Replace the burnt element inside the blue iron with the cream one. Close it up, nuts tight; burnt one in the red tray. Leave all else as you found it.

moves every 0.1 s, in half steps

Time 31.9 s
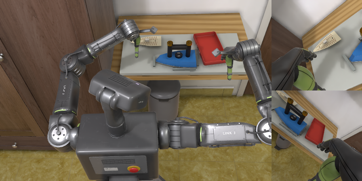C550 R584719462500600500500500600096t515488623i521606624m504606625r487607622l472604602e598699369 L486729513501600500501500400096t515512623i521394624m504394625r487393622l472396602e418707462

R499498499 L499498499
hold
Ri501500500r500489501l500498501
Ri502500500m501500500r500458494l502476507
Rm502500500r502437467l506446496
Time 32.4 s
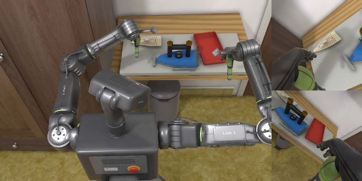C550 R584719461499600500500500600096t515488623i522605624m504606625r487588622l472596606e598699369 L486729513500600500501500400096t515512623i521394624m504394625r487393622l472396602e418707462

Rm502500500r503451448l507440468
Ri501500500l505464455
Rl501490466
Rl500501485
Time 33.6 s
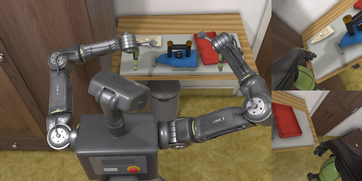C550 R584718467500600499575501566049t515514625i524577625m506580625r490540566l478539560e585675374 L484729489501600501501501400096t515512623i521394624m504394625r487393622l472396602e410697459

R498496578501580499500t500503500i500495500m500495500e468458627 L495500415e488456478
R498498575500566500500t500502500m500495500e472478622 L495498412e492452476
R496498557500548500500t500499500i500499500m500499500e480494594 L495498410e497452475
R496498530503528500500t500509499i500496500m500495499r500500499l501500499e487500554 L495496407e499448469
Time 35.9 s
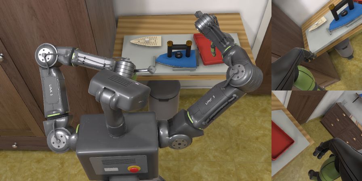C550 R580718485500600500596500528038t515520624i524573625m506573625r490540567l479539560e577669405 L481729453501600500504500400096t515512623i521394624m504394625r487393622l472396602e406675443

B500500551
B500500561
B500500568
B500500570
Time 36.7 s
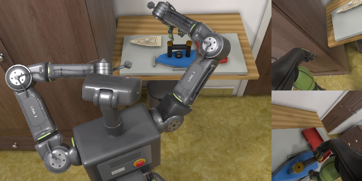C550 R536718516500600500581500559038t515520624i524573625m506573625r490540567l479539560e559669441 L453729452501600500538500407096t515512623i521394624m504394625r487393622l472396602e386675416

B500500525
hold
hold
R500500497 B500500500
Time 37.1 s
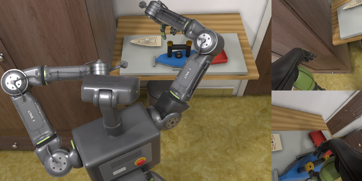C550 R527718520500600500577500564038t515520624i524573625m506573625r490540567l479539560e556669445 L449729451501600500543500410096t515512623i521394624m504394625r487393622l472396602e384675412

R501508493e514514505
R504520490500502500500e527526509
R505536491e524526509
R504544493
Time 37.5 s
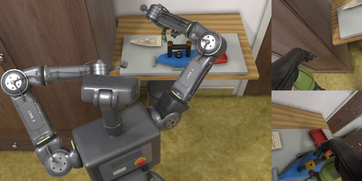C550 R528723519500600500577500563038t515520624i524573625m506573625r490540567l479539560e560673446 L448729451501600500544500410096t515512623i521394624m504394625r487393622l472396602e384675412

R501536496
R500524497
R497512497
hold
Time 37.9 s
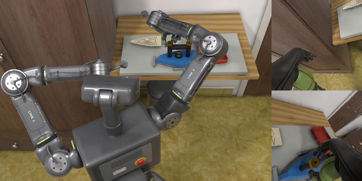C550 R528729518500600500577500563038t515520624i524573625m506573625r490540567l479539560e561675447 L448729451501600500544500410096t515512623i521394624m504394625r487393622l472396602e384675412

R499498499
Rt500505500i500496500m500496500
hold
Ri500495500m500496500
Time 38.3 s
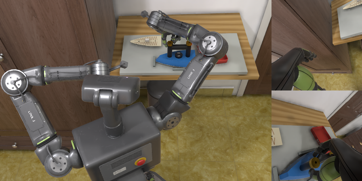C550 R528729518500600500577500563031t515524624i524570625m506570625r490540567l479539560e561675447 L448729451501600500544500410096t515512623i521394624m504394625r487393622l472396602e384675412

Rt500503500i500495500m500496500
Rt500503500i500495500m500496500
Rt500503500i500495500m500496500
Rt500501500i500501500m501500500
Rt501511497i499495498m500495498r500500498l500500499
Rt502523492i498488496m500490495r500500497l500500497
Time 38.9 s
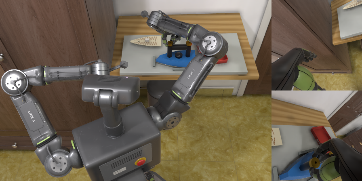C550 R528729518500600500577500563024t515527624i524566625m506566625r490540566l479539560e561675447 L448729451501600500544500410096t515512623i521394624m504394625r487393622l472396602e384675412

Rt503532487i498483494m499485493r500500497l501500497
R499496499500492500500t503530488r500500497l501501497
R500496497500454500500m499485494r500500497
R500496497500412500500r500500497l500500498
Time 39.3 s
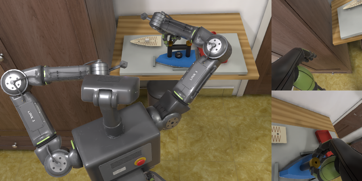C550 R528729519500600500567500574020t516529623i524564625m506565624r490540562l479540556e565677446 L448729451501600500544500410096t515512623i521394624m504394625r487393622l472396602e384675412

R501496499500394500500t503530488r500500497l500500498
R501496499500392500500
R500496497501392499500r500501497l500501498
R499496499503398500500
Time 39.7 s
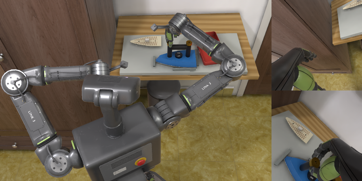C550 R528729518500600500492500600020t516529624i524564625m506565624r490540559l479540554e582700442 L448729451501600500544500410096t515512623i521394624m504394625r487393622l472396602e384675412

R500496500503436500500
R500496500500474500500t502530488r500501498l500501498
hold
hold
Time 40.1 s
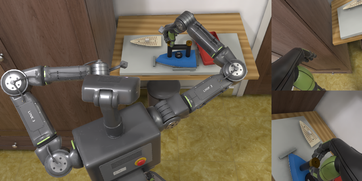C550 R528729518500600500463500593020t516529624i524564625m506565624r490541556l478542551e584707443 L448729451501600500544500410096t515512623i521394624m504394625r487393622l472396602e384675412

R497498500t501525491i498488496m500488495r500501500
R497498503t500510498i499495499m500495499
R494498506t500499500i500501500m500501500r500500501
R496498513501502499500t500498500i500503500m500503500r500499500
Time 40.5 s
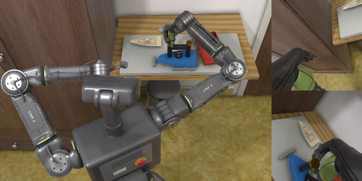C550 R528729519500600500464500593024t516525624i524564625m506565625r490542557l478542551e584706443 L448729451501600500544500410096t515512623i521394624m504394625r487393622l472396602e384675412

R508500524501506499500t501497499i500506500m500506500
R518500534500510500500t500497499i500507500m500506500r500500503l500498504
R511500541500512500500t499499499r500499504l500499503
R492498540500512500500t499502500l501498505
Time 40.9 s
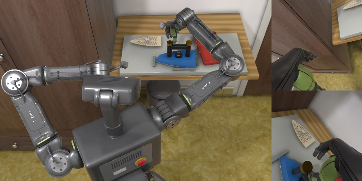C550 R530729527500600500470500596039t514517624i524571625m506571625r491541560l478540554e582701444 L449729451500600500544500410096t515512623i521394624m504394625r487393622l472396602e384675412

R471498528500512500500t500504500i500501501m500501501r500499505l500500503
R456498511500512500500t502505501l500500503
R459498488500512500500t506504500r499500504l500500502
R465498467501512501500t511502501l501499503
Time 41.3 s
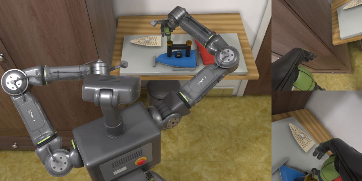C550 R523729528500600500478500598028t512528623i524572626m506572626r490540565l478540558e576693446 L448729451501600500544500410096t515512623i521394624m504394625r487393622l472396602e384675412

R488498455500512500500t509495502r500500502l500500501
R513500454500512500500t504493502l500500501
R533498471500512500500t501494501
R542498488500512500500t499496500
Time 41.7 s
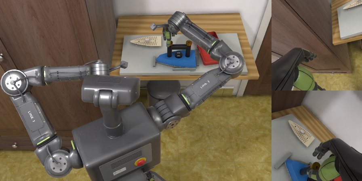C550 R525729521500600501486499599035t520522625i524572626m506572626r490540566l478539559e580696442 L448729451501600500544500410096t515512623i521394624m504394625r487393622l472396602e384675412

R538498509499512499500t496498500
R529498528499512499500t495500500
R509498537500510500500t495503499
R491498538500510500500
